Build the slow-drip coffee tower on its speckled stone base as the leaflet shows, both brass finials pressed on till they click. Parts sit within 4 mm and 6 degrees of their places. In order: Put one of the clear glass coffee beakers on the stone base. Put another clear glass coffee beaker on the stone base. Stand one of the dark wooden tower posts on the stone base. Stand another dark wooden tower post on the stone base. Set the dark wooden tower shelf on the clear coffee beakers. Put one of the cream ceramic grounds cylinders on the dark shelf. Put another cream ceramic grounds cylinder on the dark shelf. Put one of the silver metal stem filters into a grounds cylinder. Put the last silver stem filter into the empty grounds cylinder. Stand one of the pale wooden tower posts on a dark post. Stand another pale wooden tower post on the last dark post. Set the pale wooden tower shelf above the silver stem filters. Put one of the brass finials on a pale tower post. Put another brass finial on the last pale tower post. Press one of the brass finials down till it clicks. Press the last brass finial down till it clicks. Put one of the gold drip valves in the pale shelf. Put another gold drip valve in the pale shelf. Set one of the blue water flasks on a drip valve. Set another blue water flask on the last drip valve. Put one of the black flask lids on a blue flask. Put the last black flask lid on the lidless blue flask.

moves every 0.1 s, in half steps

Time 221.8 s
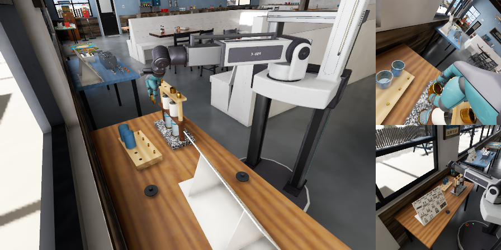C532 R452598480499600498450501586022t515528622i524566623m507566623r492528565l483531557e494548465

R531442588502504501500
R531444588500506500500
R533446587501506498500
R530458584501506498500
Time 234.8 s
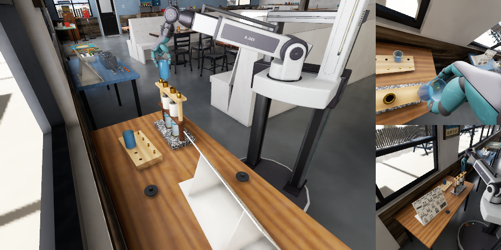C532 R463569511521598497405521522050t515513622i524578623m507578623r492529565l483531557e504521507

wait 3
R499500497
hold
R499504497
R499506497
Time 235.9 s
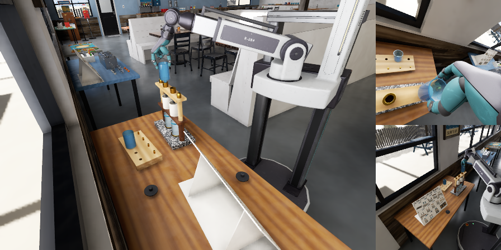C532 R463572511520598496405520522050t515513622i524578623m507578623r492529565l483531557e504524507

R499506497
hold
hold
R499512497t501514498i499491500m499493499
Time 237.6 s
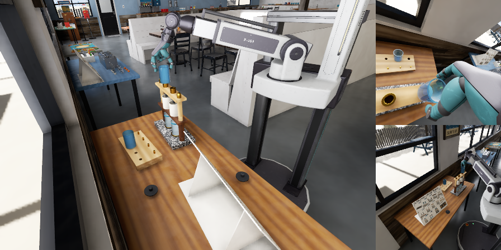C532 R463574511520598496405520522072t515504622i523591623m507591623r492530574l482531567e505525507

R482460478500504500500r500501503
R463468457501510503500r500501503
R447502441502514505500l500501502
R437536429502516505500
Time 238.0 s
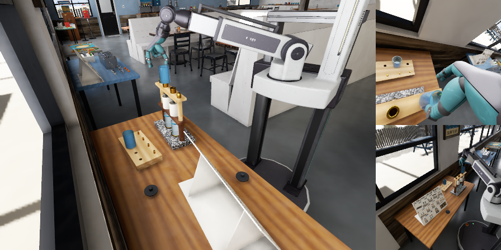C532 R456569503518598496406518528072t515504622i523591623m507591623r492532578l482532570e498521500

R434556426502516505500
R433558427501516507500
R435558428501516507500
R436558426503516508500
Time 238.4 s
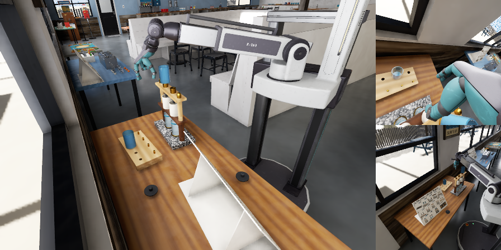C532 R442581488514599495409515540072t515504622i523591623m507591623r492532578l482532571e486531485

R434558426504516506500
R434558426504516506500
R436560426503516508500
R437562427503516508500
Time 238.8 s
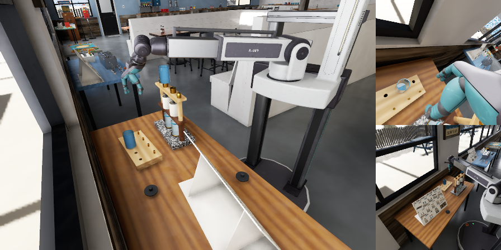C532 R427594473509600496414510551072t515504622i523591623m507591623r492532578l482532571e473543468

R443572434502516505500
R451584445504516506500
R466596464504516506500
R482604478504516506500
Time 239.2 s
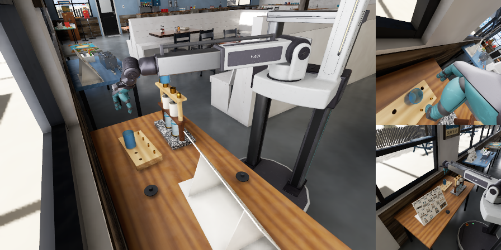C532 R417611462505600498421505561072t515504622i523591623m507591623r492532578l482532571e463559455

R494602490504516506500
R500592496502514505500
R501572498501508503500
R500550500501504503500
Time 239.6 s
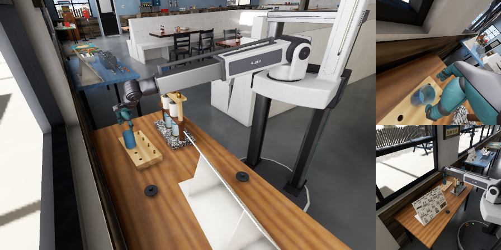C532 R416631460502600500427502568072t515504622i523591623m507591623r492532578l482532571e462576451

R500526500
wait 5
R500500500
hold
R500500500
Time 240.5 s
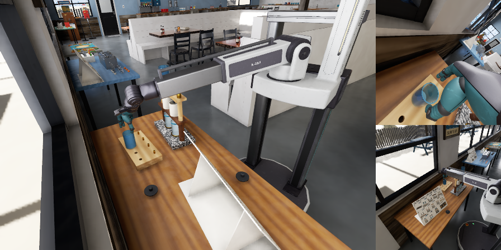C532 R416634461501600500427501569072t515504622i523591623m507591623r492532578l482532571e462579451

R500500500
hold
R500504500
R501524498
R501544498i500499500m499499499
R499548497t500504501i500495501m499495500
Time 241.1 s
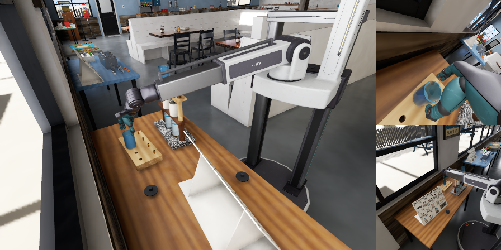C532 R416639461501600500427501569072t515504622i523590623m507591623r492532578l482532571e462584451

R499540497502500501500t500507500i500492500m500492500
R501522498t500510500i500494500m500490500
R500506500t500509500m500495500
Rt500507500i500496500m500495500
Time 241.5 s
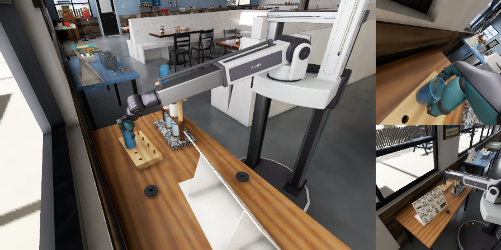C532 R416645461501600500427500569054t515513622i523583623m506581623r492532578l482532571e462589451

Rt500497500i500498500m500499500
Rt500503499i500495500m500495499r500499497l501500498
Rt501510499i500492500m500492499r500499496l502499496
Rt501514498i500492500m500491498r500499496
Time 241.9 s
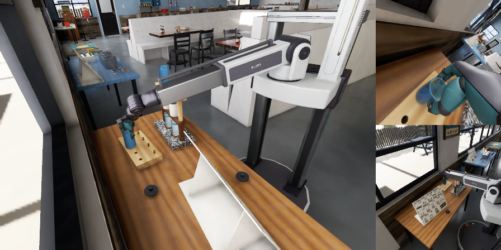C532 R416645461501600500427500569049t515514622i524579623m506578623r492531575l482531568e462589451

Rt501515498i499489499m500489498r500499496l502499496
Rt501517497i499489499m500489498r500499496l502499496
Rt501516497r500499496l501499496
R501498498i499491499m500491498r500499496l501499496
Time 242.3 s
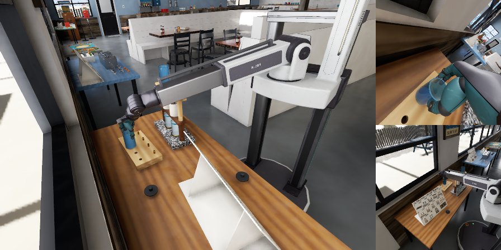C532 R416644461501600500427500569048t515514622i524578623m506577623r492530571l483530563e462588451

R501484498t501518496i499490499m500490498r500499496l501500497
R500462500r500499496l501500497
R504432502500504500500r500499496
R511410505500508500500r500499496l500501498
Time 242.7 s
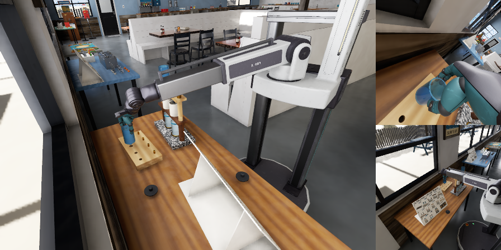C532 R417634461501600500429500570048t515514622i524578623m507577623r492529567l484530559e462582451

R530402512500512500500r499500496
R545404522501516498500
R558412528501516498500
R565418531501516498500
